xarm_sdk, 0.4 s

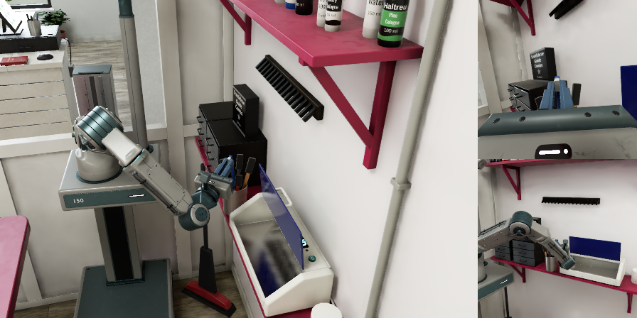R 325 438 220, -79 55 28, 57 82 -2, 8. Camera 1518 269 944, -85 14 -51, 16 99 1
arm.set_servo_cartesian([324.6, 437.6, 219.7, -4.8, -73.9, -29.9])
arm.set_gripper_position(63)

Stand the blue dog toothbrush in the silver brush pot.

arm.set_servo_cartesian([324.2, 438.0, 210.3, -6.3, -73.7, -28.4])
arm.set_gripper_position(42)
